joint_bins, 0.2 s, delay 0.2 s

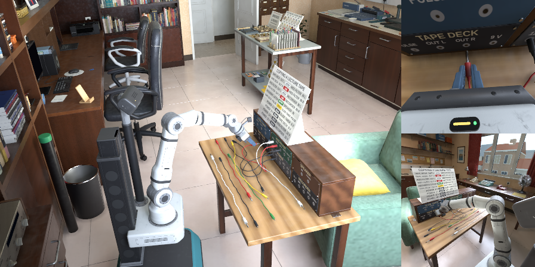R joints -30 13 99 -24 33 37, 620 266 798, 63 11 -77, 17 -99 0, 12. Torso joints 124. Camera 257 -1567 1862, 3 88 -47, 100 -7 -7

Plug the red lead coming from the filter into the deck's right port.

128 131 124 127 130 129 1 128
